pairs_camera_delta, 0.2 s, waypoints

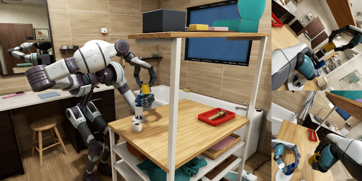R 58 -39 1048, 12 97 21, 99 -12 1, 35, tips 22 28 153, 29 82 154, 6 84 154. L 26 69 1144, -63 28 -73, -78 -12 62, 20, tips 23 -37 153, 30 -78 155, 6 -78 155. Camera 519, -2 -96 -28

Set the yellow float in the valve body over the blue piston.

R: position x=-29 y=-6 z=+46 rotation rx=+3.5 ry=-1.6 rz=+5.2 grip=-15 thumb thumb_x=+1 thumb_y=+15 thumb_z=-3 index index_x=+0 index_y=-8 index_z=-2 middle middle_x=+1 middle_y=-7 middle_z=-3 | L: position x=+0 y=+0 z=+0 rotation rx=+0.1 ry=+0.0 rz=+0.0 grip=+15 thumb thumb_x=-1 thumb_y=+10 thumb_z=+0 index index_x=+0 index_y=-9 index_z=-1 middle middle_x=+0 middle_y=-10 middle_z=-1
